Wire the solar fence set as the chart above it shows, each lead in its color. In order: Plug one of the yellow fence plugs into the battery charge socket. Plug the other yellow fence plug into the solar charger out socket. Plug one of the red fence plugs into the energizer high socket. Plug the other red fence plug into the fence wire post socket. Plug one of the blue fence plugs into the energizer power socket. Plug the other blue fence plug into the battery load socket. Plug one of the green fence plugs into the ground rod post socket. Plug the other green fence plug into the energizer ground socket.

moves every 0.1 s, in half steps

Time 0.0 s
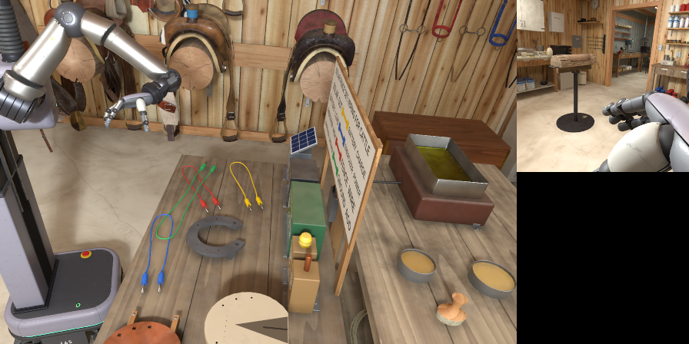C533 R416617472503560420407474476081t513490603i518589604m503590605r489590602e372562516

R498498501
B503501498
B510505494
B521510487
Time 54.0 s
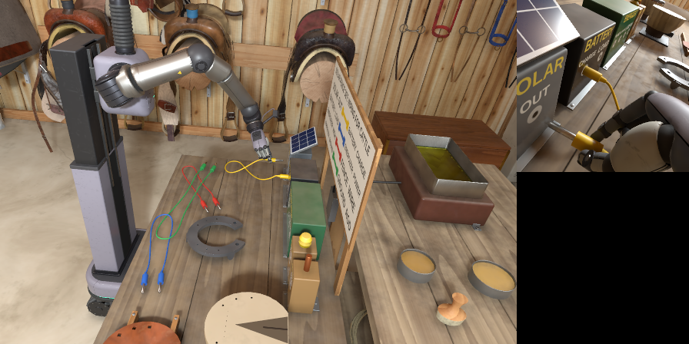C533 R519679543547588497493500400004t513527604i513550605m506538554r491536548e455589539

R501500502
hold
hold
R503498500500504500500
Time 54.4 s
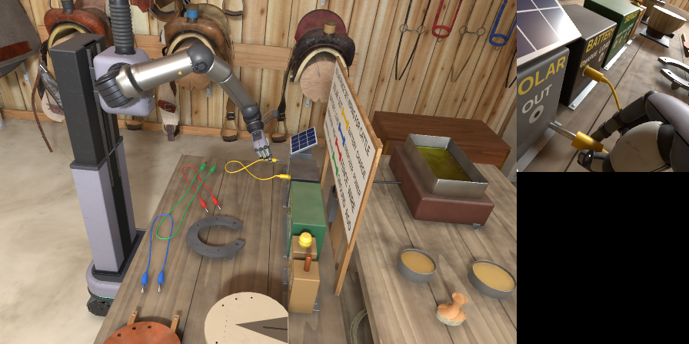C533 R519679543547588497494500400004t513527604i513550605m506538554r491536548e455589539

R507496503500508500500
R510496503
R511496502
R512498499
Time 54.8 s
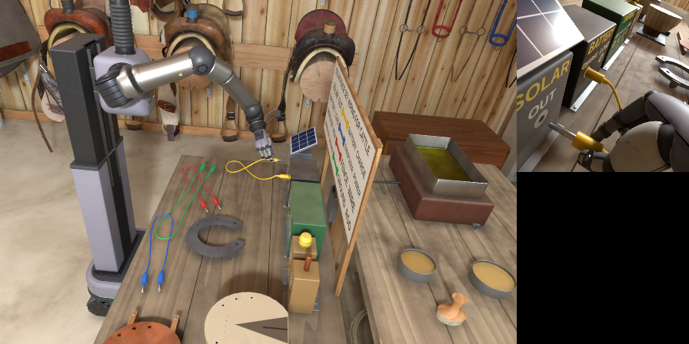C533 R521678543547588495490500400004t513527604i513550605m506538554r491536548e455591539

R513498498
R514498500
R517498500
R517498500
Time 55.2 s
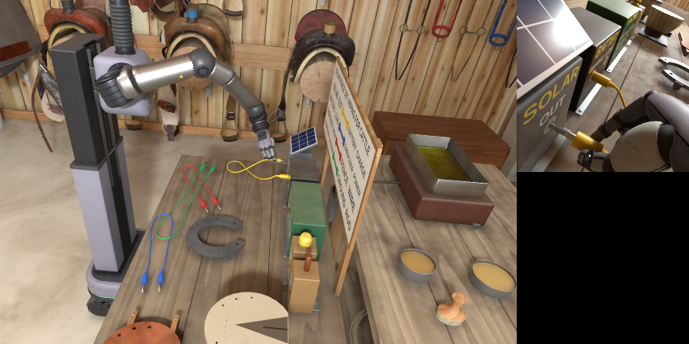C533 R524678542547588495490500400004t513527604i513550605m506538554r491536548e456593539

R514498500
hold
hold
R501498502
hold
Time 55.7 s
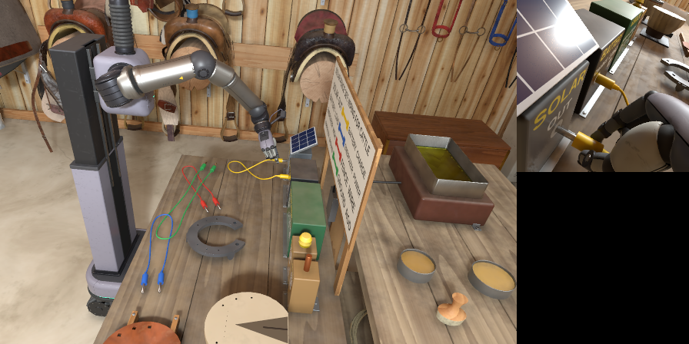C533 R526678542547588495490500400004t513527604i513550605m506538554r491536548e457594539

hold
R502498503t502509498i501491497m500500501
R507500503t503516495i503484494r500500501
R513500505t504524490i505476489
R519500503t505529486i506471484m500500499r500500499
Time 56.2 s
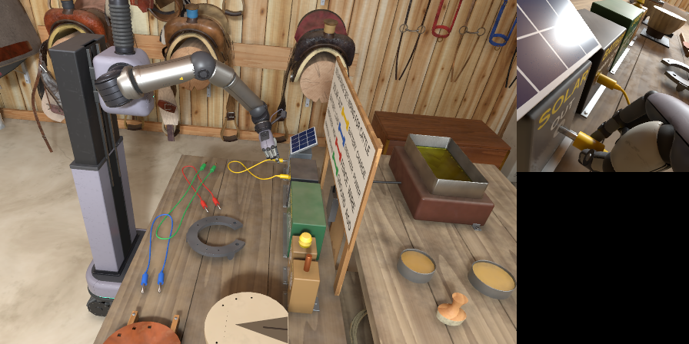C533 R526678543547588495490500400003t513528604i513550605m506538554r491536548e457595540

R524500503t506532484i507468481
R530500501t507534481i508465477
R530502501t506535480i508464476m500500499
R532500500i509464476
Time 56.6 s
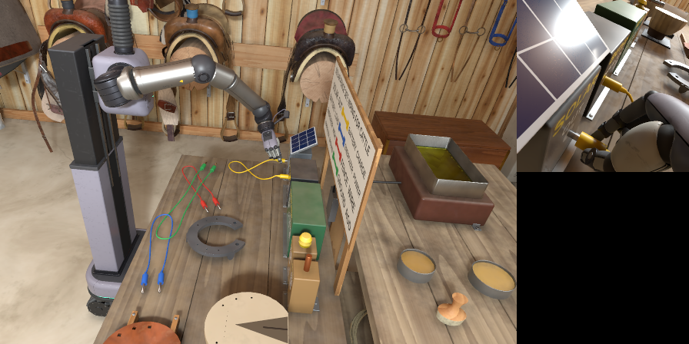C533 R529678543546588495490499401002t511530604i513550605m506538553r492536547e457598540

R537502501t508534480
R539502500t508535479
R536504499
R529504499t512533481i509463476
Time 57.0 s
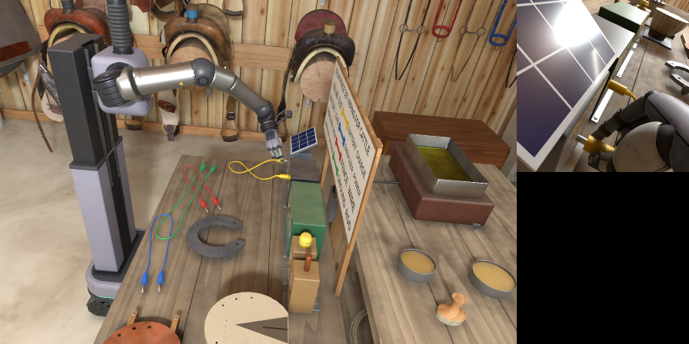C533 R531678543546589495489499401000t504532602i513552606m506538553r492536547e458601540

R518504497
R509502496
hold
hold
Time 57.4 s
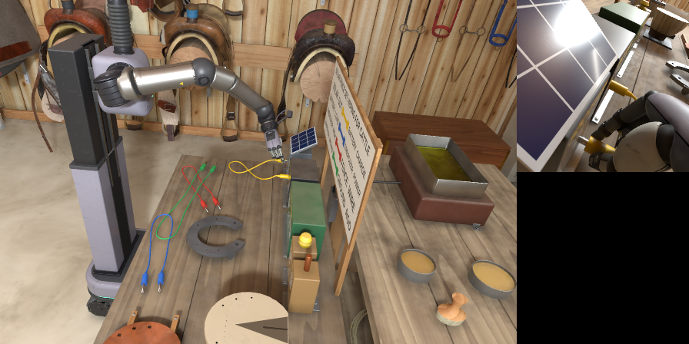C533 R531678543546588495489500401000t504532602i513551606m506538553r492536547e458600540

hold
hold
R504502499t507518493i504479491
R498500501t500501500i500500501
R498500501t500499500i500501500
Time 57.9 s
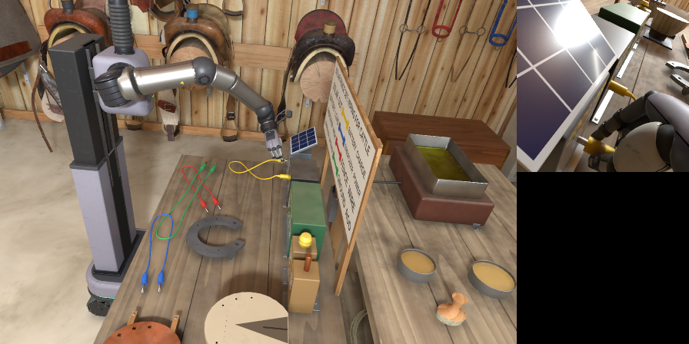C533 R531678543547588495490500401002t504531603i513552606m506538553r492536547e458599540

R498500501499498496500t500498500i500502500e497490510
R493502500498498480500t501497500i500503499
R484504499497498461500t503493500i500505499m500500502r500499502e491476519
R477506499497496446500t507493501i500503499m500497504r500499504e493480515
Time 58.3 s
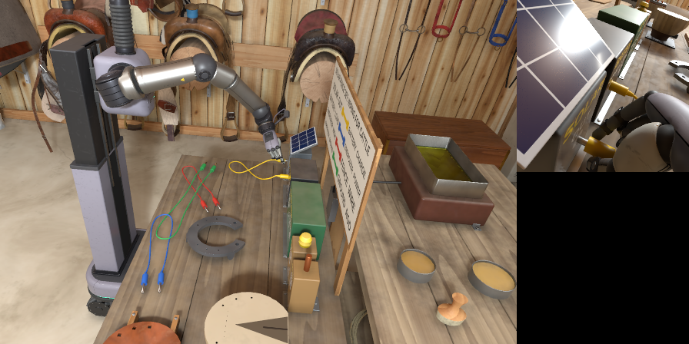C533 R531678542555583494491500400008t504527603i513556605m506538553r492536547e457596542

R477506499496496439500t507495502i500501500m500498506r500498505e498494504
R477508499495494437500m500499506r500499505e504514499
R480508499495496440500t503500501m500501505r500499504e508530494
R486506500497496458500r500500503e508528494
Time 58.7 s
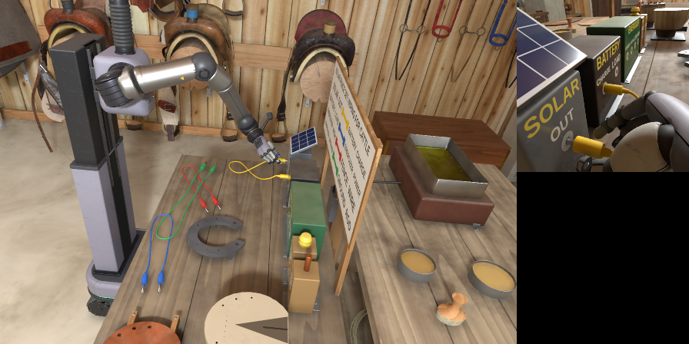C533 R528679542581559495494500400013t511521605i513557605m506536560r492534554e457597542

hold
R498498501500500493500t501500500m499500501r500500501
R498498501r500500501
hold
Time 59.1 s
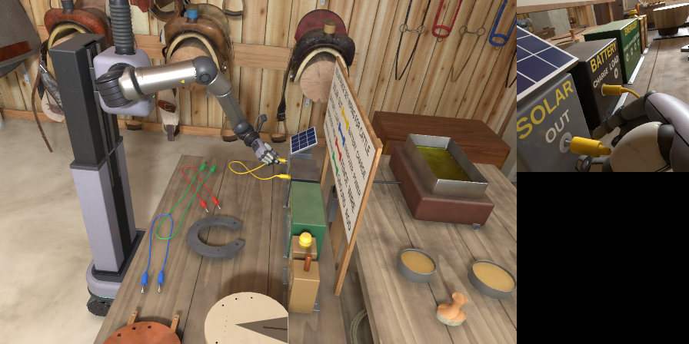C533 R527679542586550495494500400012t512522605i513557605m505536562r492534555e457599542

Rt500505500i500495500
hold
Rt500505500i500494500
Rt500501500i500494500
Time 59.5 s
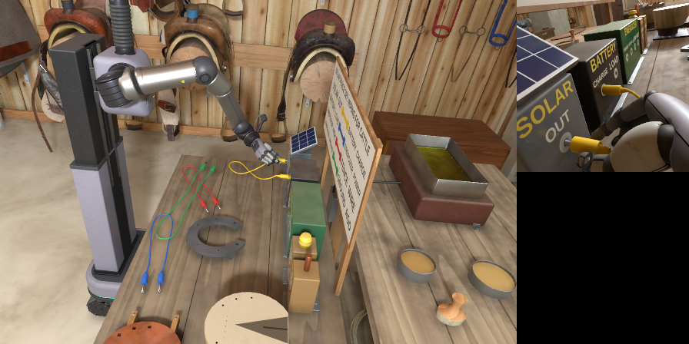C533 R527679542586550495494500400006t512525605i513553606m505536562r492534556e457599542

Ri500494500
Rt500502499i500497499
Rt501509498i501492497r500500499
Rt501515496i502487495m500500498r500500497
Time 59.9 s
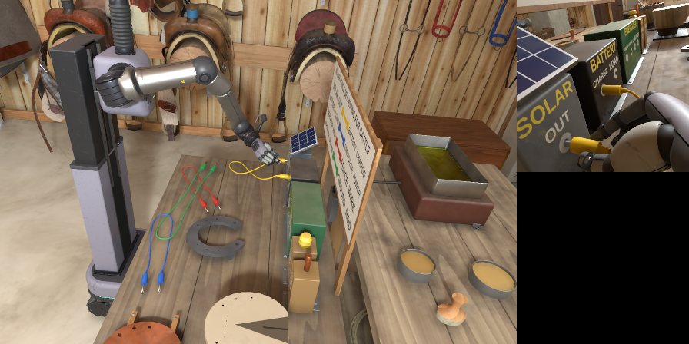C533 R527679542586550495494500400004t512526605i513549605m505536562r492534555e457599542

Rt502518495i503485494
Rm501500497
Rm501500497r500500498
Rr500500498
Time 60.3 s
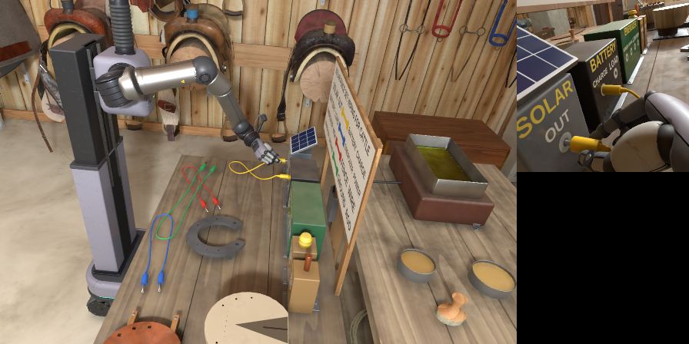C533 R527679542586550495494500400003t513527605i514549606m506536558r492534552e457599542

Rm500500497r500500498
hold
Rm500500497r500500498
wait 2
R503500500t502520493i502481492m500501498r500501498
R506500501t504532484i505470483m500501499r500501499
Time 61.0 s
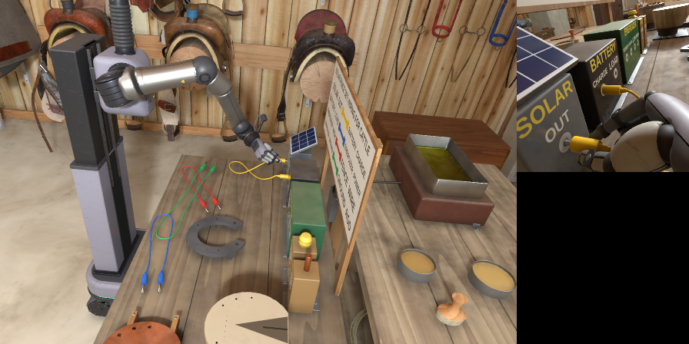C533 R527679542586550495494500400003t513527605i515549606m506537554r492534549e457599542

R512500504t506540476i507462474r500501499
R519500503t506540475i507462473r500501499
R526500502m500500499
R532502500r500501499
